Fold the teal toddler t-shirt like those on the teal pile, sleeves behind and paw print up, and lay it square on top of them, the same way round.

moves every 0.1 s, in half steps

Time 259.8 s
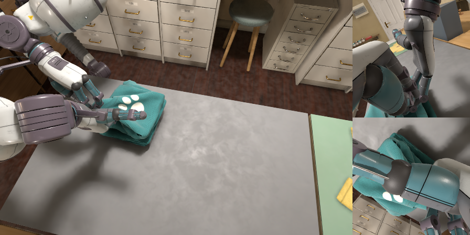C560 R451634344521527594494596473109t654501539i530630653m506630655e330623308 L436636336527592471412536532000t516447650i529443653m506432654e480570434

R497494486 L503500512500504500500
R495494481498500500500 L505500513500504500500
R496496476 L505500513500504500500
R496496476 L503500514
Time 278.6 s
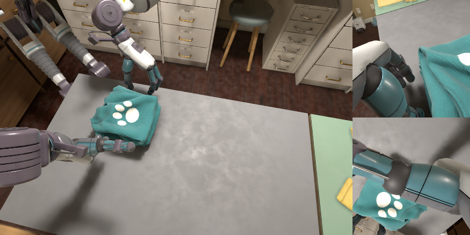C560 R446631321520534592492594467109t654501539i530630653m506630655e329616307 L467660373491594467403499524051t521477653i530405654m506407654e509591492

L499484515501500498500t500491500i500511500m500511500
L497472513502502493500t500492500i500509500m500504500
L495464512502502491500t500498500i500504500m500504500
L490460509504502491500t500497500i500503500e497466495
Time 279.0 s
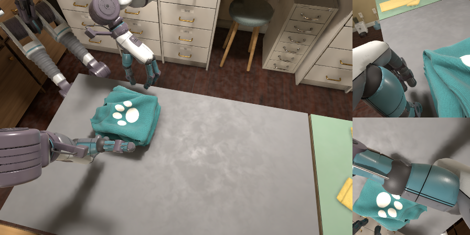C560 R446631321520534592492594467109t654501539i530630653m506630655e329616307 L467655376494595468403502525032t522468653i530417654m506416654e508588493

L487464505504502491500t501491498i500506499m500504499e495464489
L484468502504502491500t500499500i500500501m500501500
L479470499504504489500t500497499i500501500m500501500
L474470496505504488500t499503501i500498501m500499501
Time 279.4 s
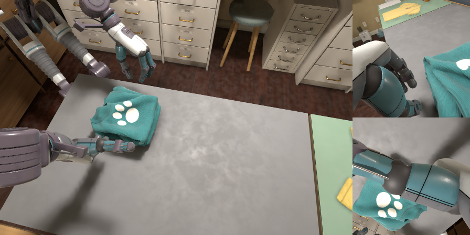C560 R446631321520534592492594467109t654501539i530630653m506630655e329616307 L464647377501596471404509527026t522464653i530419655m506419654e507581490

L469470491505504486500i500499500
L464472488507504486500e483464446
L462478487507504486500t500501500e480462443
L461482485505504486500e478466442
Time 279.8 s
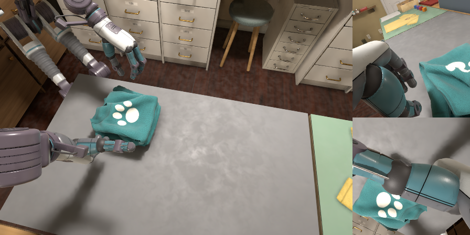C560 R446631321520534592492594467109t654501539i530630654m506630655e329616307 L457641375509596474406517530028t521466653i530418655m506418655e504574479

L463488484503504487500
L465492482504504489500
L464500480506502490500
L461500474504502491500
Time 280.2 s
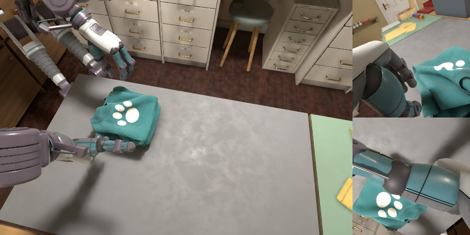C560 R446631321520534592492594467109t654501539i530630653m506630655e329616307 L450640371517596477409524533028t521466653i530418655m506418655e499571467

L460500470504502491500e470484435
L460500469504502491500e466480434
L459500465502504491500e458466436
L461500466502504493500e451452442
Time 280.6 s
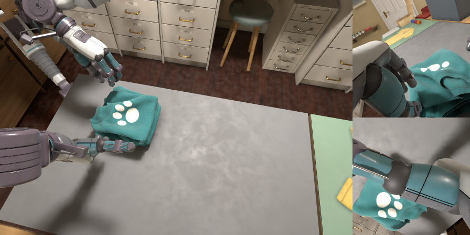C560 R446631321520534592492594467109t654501539i530630654m506630655e329616307 L442640366522595479411528535028t521466653i530418655m506418655e492566453

L476500477e464464463
L490498492500500498500e488490486
Le500502498
hold
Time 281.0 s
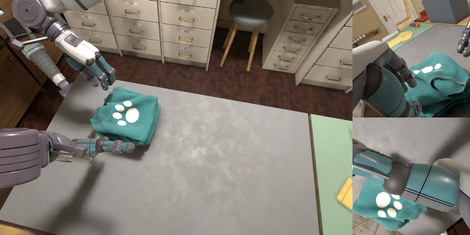C560 R446631321520534592492594467109t654501539i530630654m506630655e329616307 L438640362525595479412531536028t521466653i530418655m506418655e487562448

hold
hold
L501502498
L503508497
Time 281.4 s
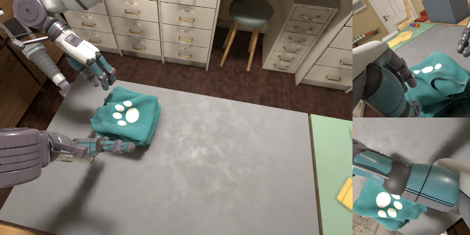C560 R446631321520534592492594467109t654501539i530630654m506630655e329616307 L438640362525595479412531536028t521466653i530418655m506418655e487562448

L503512497
L501512498
L501510498
L503510497
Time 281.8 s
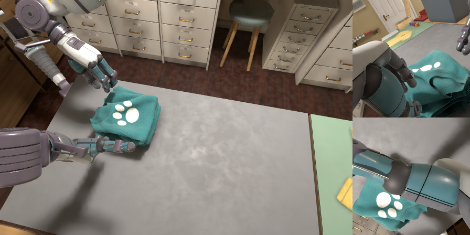C560 R446631321520534592492594467109t654501539i530630653m506630655e329616307 L439642361525595479412531536028t521466653i530418655m506418655e488564448

L503510497
L503512497
L501512498
L501512498
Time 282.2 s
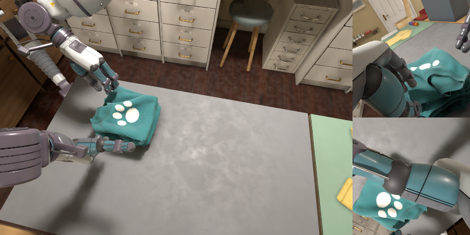C560 R446631321520534592492594467109t654501539i530630653m506630655e329616307 L439645361524595479412531536028t521466653i530418655m506418655e488565447

L504510499e502500501
L504510499
L503510497
L501512498500500502500
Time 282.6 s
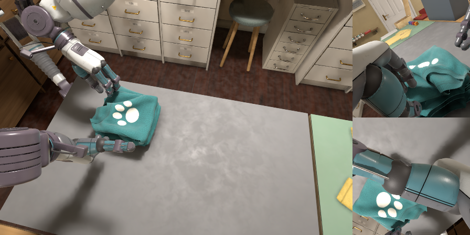C560 R446631321520534592492594467109t654501539i530630653m506630655e329616307 L440647360525595479412531536028t521466653i530418655m506418655e488566447

L501512498
L502512500
L500512500
L498512500
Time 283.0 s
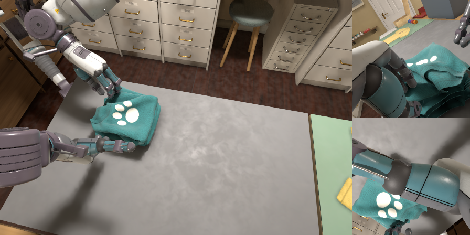C560 R446631321520534592492594467109t654501539i530630653m506630655e329616307 L440649360524595479412530536028t521466653i530418655m506418655e489568447

L500510500
L500510500e497498497
L500512500
L500512500
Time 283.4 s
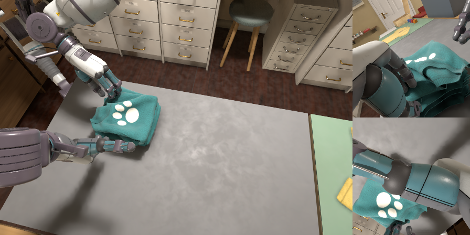C560 R446631321520534592492594467109t654501539i530630653m506630655e329616307 L440652360524595479412530536028t521466653i530418655m506418655e488569446

L500510500
hold
L500500500
hold
Lm500499500
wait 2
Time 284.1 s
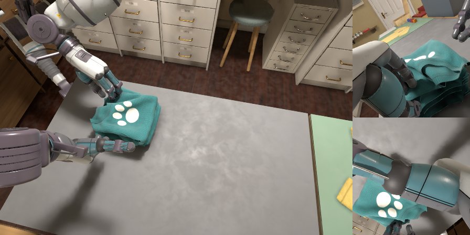C560 R446631321520534592492594467109t654501539i530630653m506630655e329616307 L440653360524595479412530536028t521466653i530418655m506417655e488570446

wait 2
Li500501500m500501500
Lt500497500i500504500m500504500
Lt500496500i500505500m500505500
Lt500496500i500505500m500505500
Lt500501500i500505500m500505500
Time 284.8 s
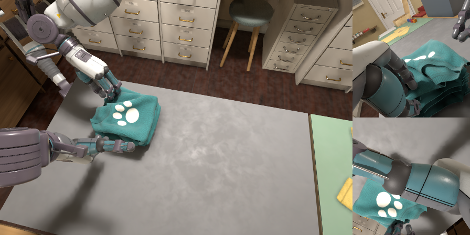C560 R446631321520534592492594467109t654501539i530630653m506630655e329616307 L440653360524595479412530536021t521464653i530423655m506423655e488570446

Li500505500m500505500
Li500506500m500505500
Li500506500m500506500
Li500506500m500506500
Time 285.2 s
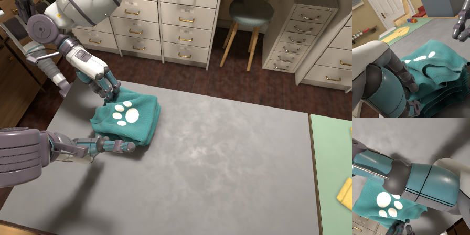C560 R446631321520534592492594467109t654501539i530630653m506630655e329616307 L440653360524595479412530536016t521465653i530430655m506429655e488570446

Li500506499m500506499
Li500506499m500506499
Li500506500m500506500
Lm500505500
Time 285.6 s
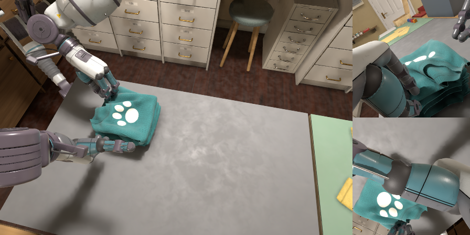C560 R446631321520534592492594467109t654501539i530630653m506630655e329616307 L440653360524595479412530536009t521465653i530436655m506436655e488570446

Lt500498500m500501500
Lt501487498i499507497m501503498
Lt502475493i499513494m501507496
Lt502475492i499513494m501508496
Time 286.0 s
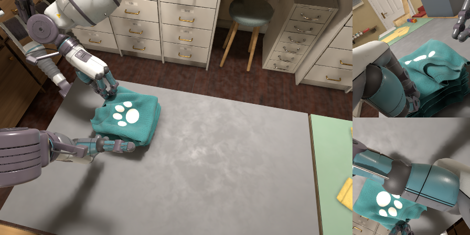C560 R446631321520534592492594467109t654501539i530630653m506630655e329616307 L440653360524595479412530536000t521457652i529444652m506441652e488570446

L502502500t502482495i500508497m500505498
Lt503482495m500503500
L502500500t503481494i500510496m500503500
L504500499t503481494
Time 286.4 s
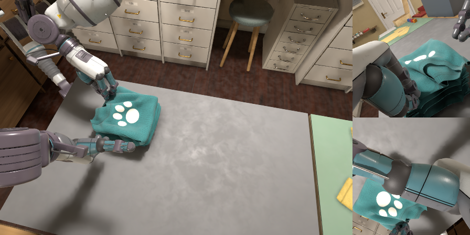C560 R446631321520534592492594467109t654501539i530630653m506630655e329616307 L441653360524595479412530536000t521454652i530442653m506444652e488570446

Lt503480493i498513494m500503498
Lt503479492m500503498
L502500500t503478492m500503498
Lt504478492i495509496m501504498
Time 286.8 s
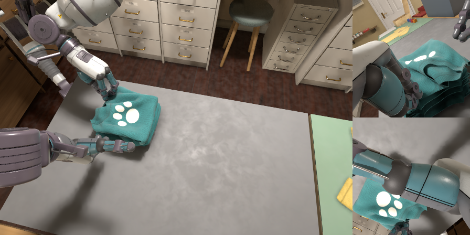C560 R446631321520534592492594467109t654501539i530630653m506630655e329616307 L441653360524595479412530536000t520453652i534447652m506444652e489570446

L502500500t504478492
L502500500t504477491i495510495
Lt504477490i496513493m500505497
Lt505476490i496515492
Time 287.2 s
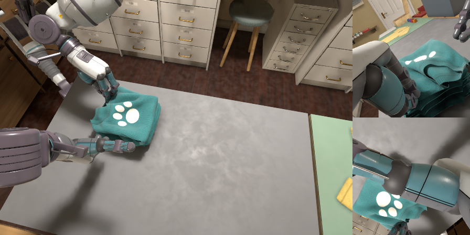C560 R446631321520534592492594467109t654501539i530630653m506630655e329616307 L441653360524595479412530536000t519452651i529442653m506443652e489570446

Lt505475490i499517492m500506497
Lt506475489i499519491m501506496
Lt506474489m501507496
Lt506473488i499519490
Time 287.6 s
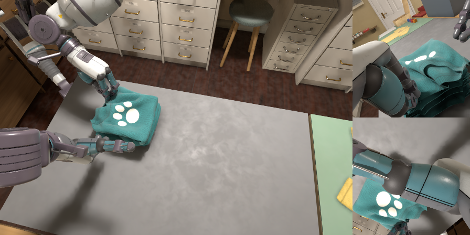C560 R446631321520534592492594467109t654501539i530630653m506630655e329616307 L441653360524595479412530536000t519451651i530443653m507443652e489570446

hold
hold
Lt506473488
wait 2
L500496500
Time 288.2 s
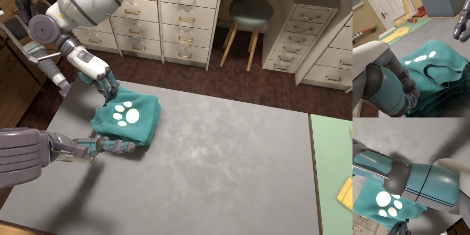C560 R446631321520534592492594467109t654501539i530630653m506630655e329616307 L441653360524595479412530536000t519451651i529442653m506443652e489570446

L500492500
L500486502
L500484502
L500482502
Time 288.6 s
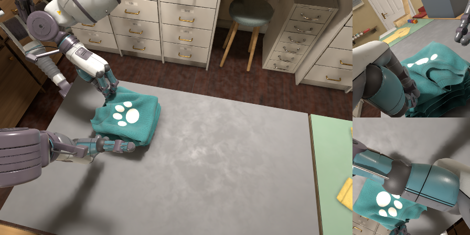C560 R446631321520534592492594467109t654501539i530630653m506630655e329616307 L441650360524595479412530536000t519451651i529442653m506443652e489569447

L500484502
L500486502
L500490502
L500494502t505479492i500511494m500501498
